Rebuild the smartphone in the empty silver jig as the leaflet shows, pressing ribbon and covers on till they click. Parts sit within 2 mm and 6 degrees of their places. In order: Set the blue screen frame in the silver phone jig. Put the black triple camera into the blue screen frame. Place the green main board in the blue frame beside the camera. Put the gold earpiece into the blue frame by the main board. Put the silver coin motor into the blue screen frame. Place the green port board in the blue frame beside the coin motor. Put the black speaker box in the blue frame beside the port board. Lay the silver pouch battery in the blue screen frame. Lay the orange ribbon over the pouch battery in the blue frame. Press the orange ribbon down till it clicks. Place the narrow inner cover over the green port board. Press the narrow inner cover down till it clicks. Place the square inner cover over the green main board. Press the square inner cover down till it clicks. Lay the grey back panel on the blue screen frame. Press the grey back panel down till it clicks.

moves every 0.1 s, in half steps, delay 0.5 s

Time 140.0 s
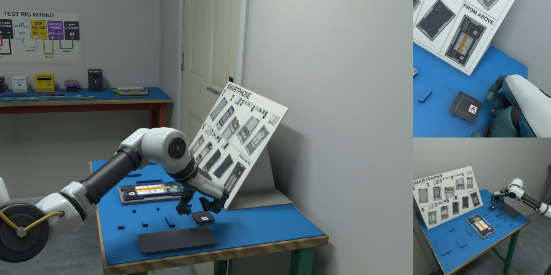C516 R502609471492598519593501537033t515514609i515580610m507543575r490541566l479539559e423588407

R499518535
R499528529
R499524516
R499514504
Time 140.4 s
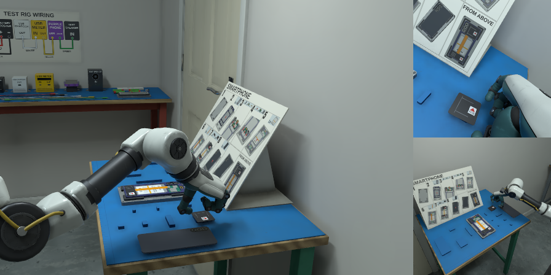C516 R502609472492598519593500537033t515514609i515580610m507543575r490541566l479539559e422588408

R498508499
hold
hold
hold
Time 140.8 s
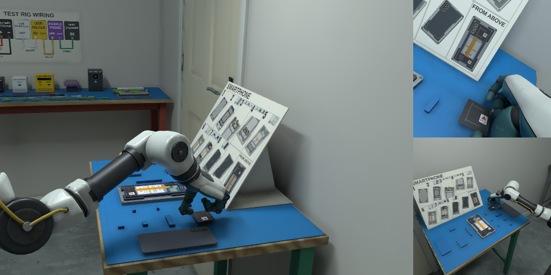C516 R503614479492598519593500537033t515514609i515580610m507543575r490541566l479539559e420589416

Rt501505498i501495498
hold
Rt501504498i501496498
Rt501502499i501494499
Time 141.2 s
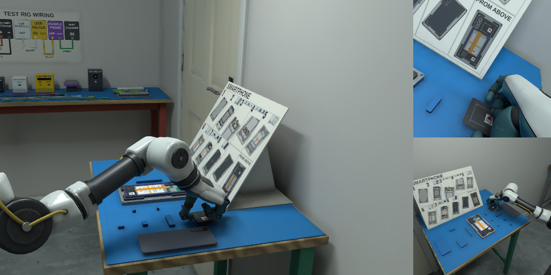C516 R503616479492598519593500537033t515514609i515580610m507543575r490541566l479539559e420590416

Rt501504500
Rt500501500i499500500
Rt499502499i500498499m500500499
Rt500504499i501496499m500500497r500500497l501500497
hold
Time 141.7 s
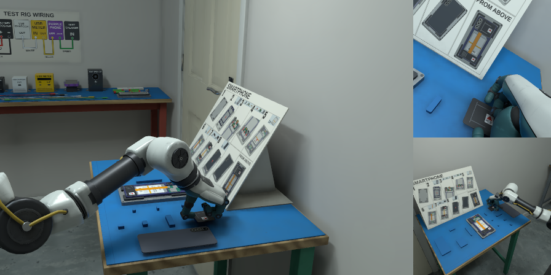C516 R503616479492598519593500537025t516519607i516575608m507543575r490541566l479539559e420590416

Rt500504499m500500497r500500497
Rm500500497r500500497l500500498
Rm500500497l500500498
Rm500500497r500500497l500501498
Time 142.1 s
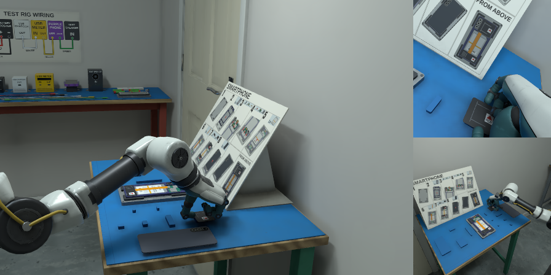C516 R503616479492598519593500537025t516519607i516574608m507543574r490541566l479539559e420590416

hold
R498492499m500500497r500501498l500501498
R496480501
R494464504
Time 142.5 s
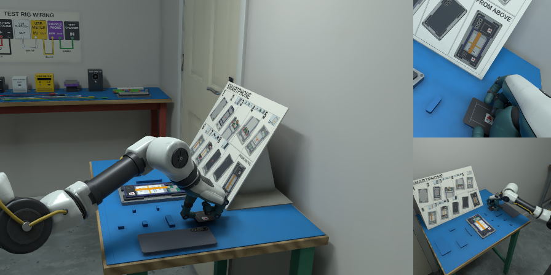C516 R503616479492598519593500537025t516519607i517574608m507543570r490540561l479539555e420590416

R483456526m500501499r500501499l500501499
R465456560500502500500
R451466589500504500500
R444482602500504500500
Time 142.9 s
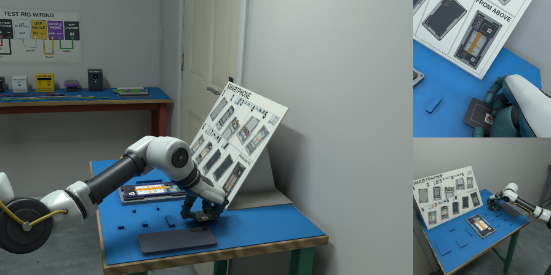C516 R503615479492598519593500537025t516519607i517574608m507543566r490541559l478541553e420589416

R442494603498504499500
R444500597498504499500
R451504581500504500500
R468508550
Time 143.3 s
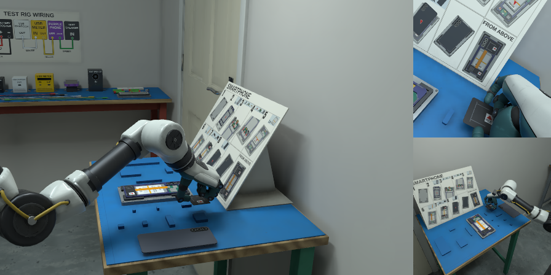C516 R497607490493598520594500535025t516519607i517574608m507544565r490542558l478541552e417589428

R483508526
R492508510
R497504503
hold
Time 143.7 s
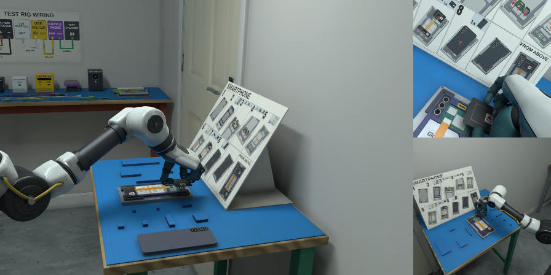C516 R485607511493598519595501532025t516519607i517574608m507544565r490542558l478542552e406587447

hold
hold
R496500499501502498500
R496504499
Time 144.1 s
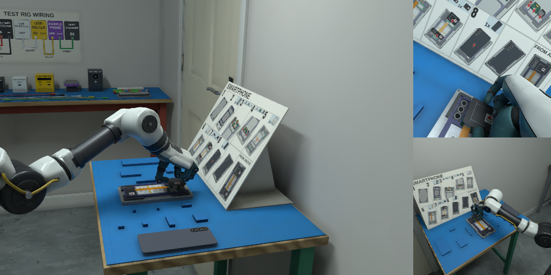C516 R484610514493598519595500532025t516519607i517574608m507544565r490542558l478542552e404587450

R494508498500502500500
R496508499502502501500
R498506499
R498504499
R497502501
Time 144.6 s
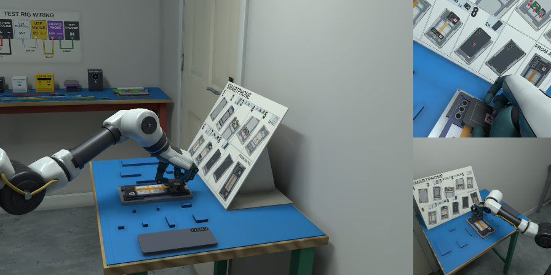C516 R483610515494598520595500531025t516519607i517574608m507544565r490542558l478542552e403587450

R497502501
R498500499
R496500499
hold
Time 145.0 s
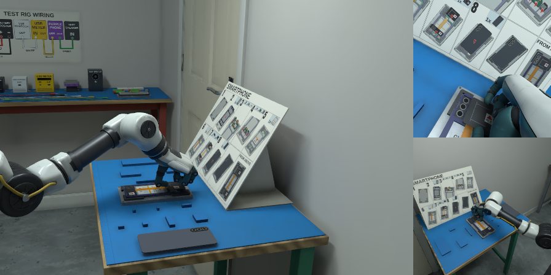C516 R483613514494598521595500531025t516519607i517574608m507544565r490542558l478542552e403588449

hold
hold
hold
hold
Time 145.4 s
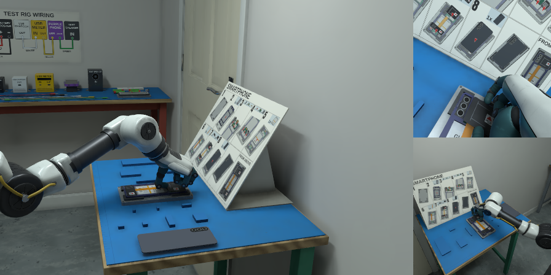C516 R483613514494598520595500531025t516519607i517574608m507544565r490542558l478542552e403588449

R498498499
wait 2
R498496499500496500500
R498496499500492500500
R498496499500492500500
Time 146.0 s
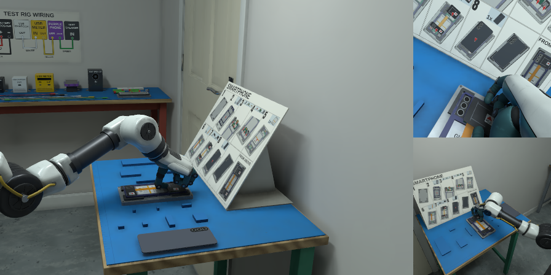C516 R483614514494598520595500531025t516519607i517574608m507544565r490542558l478542552e402588449

R498496499501492498500
hold
R498498499
hold
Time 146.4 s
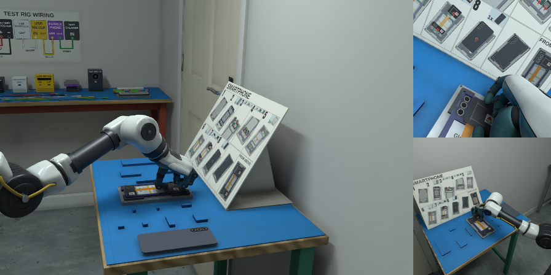C516 R483614514493598520594500533025t516519607i517574608m507544565r490542558l478542552e403588448

hold
hold
Rt500502500i500498499
Rt500501500i500499500
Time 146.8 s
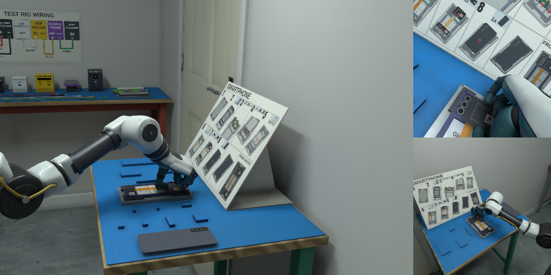C516 R483614514493598520593499537025t516519607i517574608m507544565r490542558l478542552e403588448

Rt499498500i500502500
Rt499495502i499505500
Rt499494504i499507503m500500502r500500502l500500501
Ri499505503m500499505r500499504l500499504
Rm500500506
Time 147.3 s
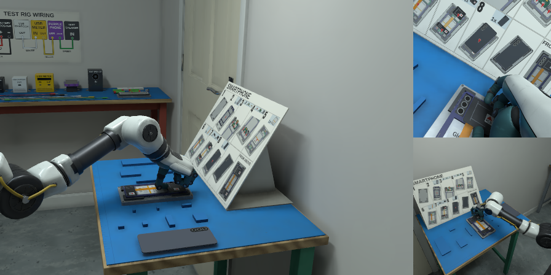C516 R483614514493598520593499537025t516519607i517574608m507544565r490542558l478542552e403588448

Rt500496501m500500506r500500504l501498505
R496500501r500501503
R496498501m500500503r500500502l501499503
R496494501t499497501r500500502
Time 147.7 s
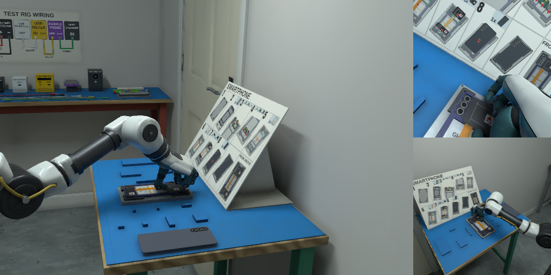C516 R483613514493598520593499536032t515515609i516581610m507544567r490541560l478541554e404588448

R496492501
R496490499t499498500r500499501
Rt500500499r500499501
R498494499t501502499
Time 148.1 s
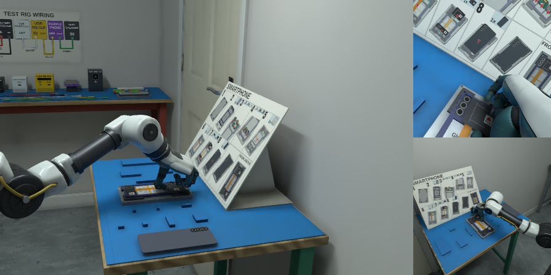C516 R483613514493598520593499537034t516513610i516581611m507544573r490541564l479539559e404588448

hold
Rt500501500
hold
hold
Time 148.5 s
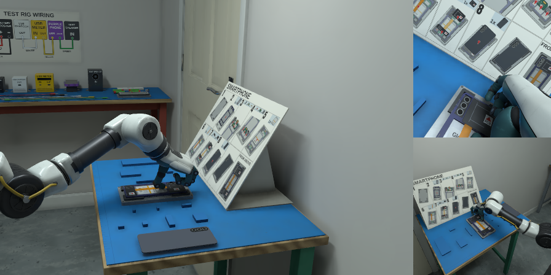C516 R483612514493598520593499537036t515511610i516581611m507544574r490541566l479539559e403588448

R498496499492500497500t501505497i501495497
R499494497487500496500
R499494497479500493500i501496497
R499498497475500492500t501504499i500497499
R499498497480500491500t501505500i500495500
R499496497487500494500i500495500
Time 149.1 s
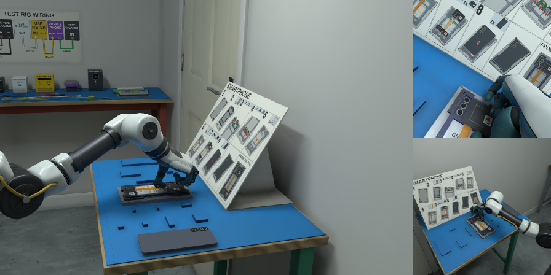C516 R483612514494598518593499537033t515514609i516580610m507544574r490540566l479539559e404588448

Rt500503500i500495500
R498496499498500499500i501495500
Ri501495500
Rt501503499i501495500
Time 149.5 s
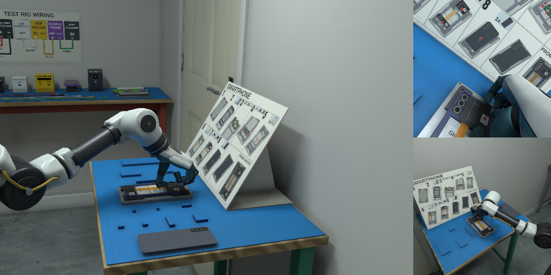C516 R484612513499600503593500536024t517520607i516574608m507544574r490540566l479539559e403585453

Rt500504499i500495500
Rt500504500i500495500
Rt500503500i500495500
Rt501503500i501495500
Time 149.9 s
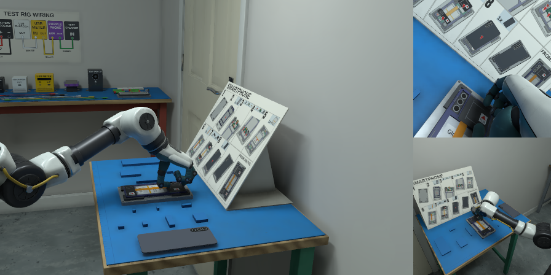C516 R484612513500600500593500536017t517523607i517567608m507544574r490540566l479539559e403585454

Rt501504500i501495500
Rt500504500i500495500
Rt500504500i500495500
Rt500504500i501495500
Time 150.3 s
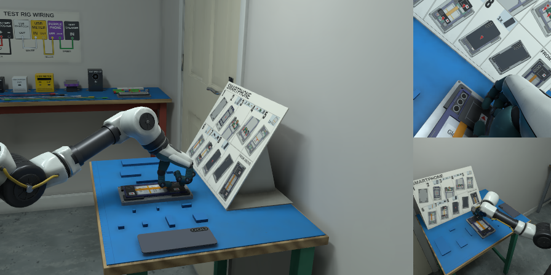C516 R484612513500600500593500536010t517528606i518561608m507544574r490540566l479539559e403585454

Rt500504500
Rt500504500
R498500499t500504500i500499500
R498506499t500504500
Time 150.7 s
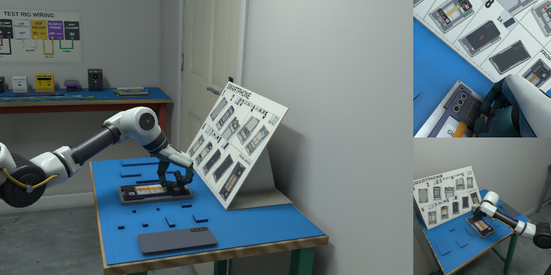C516 R484612513500600500593500536002t518533606i519555608m507544574r490540566l479539559e403585454

R498510499t500504500
R498512499t500505500
R496516499t500502499i500498499
R496522499t501504498i501495498m500500498r500500498l500500498
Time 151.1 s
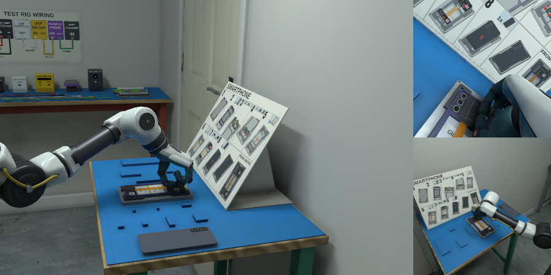C516 R484612513500600500593500536000t518537607i520551608m507544574r490540566l479539559e403585454

R496526499t501505497i501494497m500500497r500500497
R494530498m500500497l501500497
R494532500m500500497r500500497
Rm500500497r500500497l501501497
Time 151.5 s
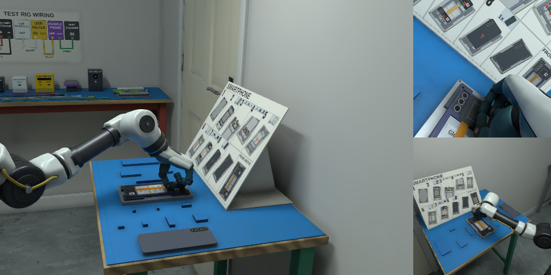C516 R484614513501600501593499536000t517540607i519551607m507544574r490540566l479539559e402585453

R494530498m500500497r500500497
Rm500500497r500500497l500500498
Rm500500497r500500497l500500498
R492528497m500500497l500500498
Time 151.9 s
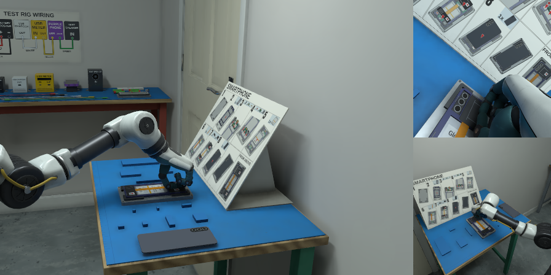C516 R485614513502600502593498536000t517539605i520550606m507544571r490540563l479539556e403585453

R492518497m500500497r499501498l500501498
R494508498
R494496498t501506498m500501498l500501499
R494486498r500502499l500501499
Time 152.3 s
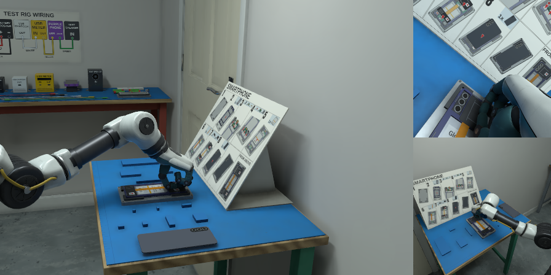C516 R485614513502600502593498536000t517539605i520550606m507544567r491540559l479540553e403585453

R494480500
R494478500
hold
hold
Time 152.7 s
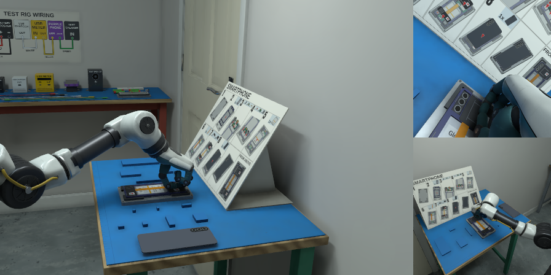C516 R485614513500600501593500536000t518540606i520550607m507544564r490541557l479541552e403585453

hold
R500490500
R498482499t501504498i501497498m500501499r500501499l500501499
R498478499t500501499i500499499m500500501r500501500l500500501
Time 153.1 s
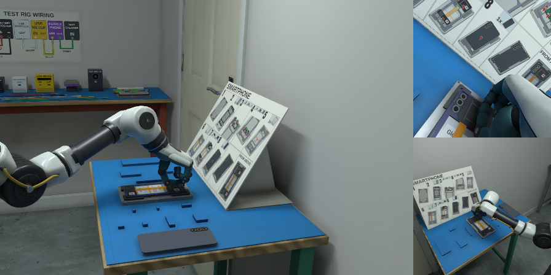C516 R484611513500600500593500536000t517540606i520550607m507545563r490543556l478541551e403585454

R497480501m500499503r500499502l501499502
R497486501m500499504r500499503l501499503
Rr500499503l501499503
Ri500499500m500500502
hold
